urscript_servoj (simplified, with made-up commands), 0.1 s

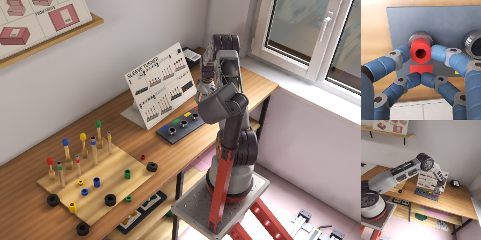R joints 46 64 74 0 42 -131, 717 -490 61, -1 0 -100, 8 100 0, 20, tips 18 -18 146, 18 19 146, -18 5 142, -18 -6 142. Torso joints 475. Base. Camera -217 962 1425, 45 -61 -65, -77 -64 6
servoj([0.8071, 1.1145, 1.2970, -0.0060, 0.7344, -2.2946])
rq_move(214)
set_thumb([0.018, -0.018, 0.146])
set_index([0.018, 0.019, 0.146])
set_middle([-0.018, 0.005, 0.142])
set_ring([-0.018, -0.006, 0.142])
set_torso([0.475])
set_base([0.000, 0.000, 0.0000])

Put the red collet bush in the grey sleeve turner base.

servoj([0.8071, 1.1251, 1.2930, -0.0061, 0.7275, -2.2945])
rq_move(241)
set_thumb([0.018, -0.016, 0.146])
set_index([0.018, 0.016, 0.145])
set_middle([-0.018, 0.004, 0.142])
set_ring([-0.018, -0.005, 0.142])
set_base([0.000, 0.000, 0.0001])
